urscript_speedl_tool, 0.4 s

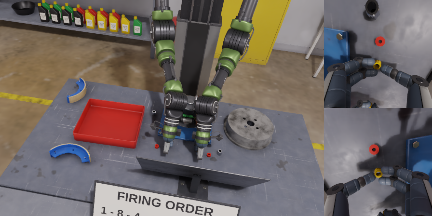R 96 958 798, 2 100 7, 22 -7 97, 7, tips 0 -13 129, 12 14 130, -12 8 129. L 228 956 776, 1 100 7, -9 7 -99, 6, tips 0 12 129, 12 -14 131, -12 -7 130. Base. Camera 1821, 5 67 74, 100 -7 0

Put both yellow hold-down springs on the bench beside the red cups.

speedl(in_tool([0.000, 0.001, 0.014, 0.00, 0.00, 0.00]), a=5) # right
rq_move(245) # right
set_thumb([0.000, 0.000, 0.000]) # right
set_index([0.000, 0.000, 0.000]) # right
set_middle([0.000, 0.000, 0.000]) # right
speedl(in_tool([0.000, -0.001, 0.014, 0.00, 0.00, 0.00]), a=5) # left
rq_move(248) # left
set_thumb([0.000, 0.000, 0.000]) # left
set_index([0.000, 0.000, 0.000]) # left
set_middle([0.000, 0.000, 0.000]) # left
set_base([0.000, 0.000, 0.000])
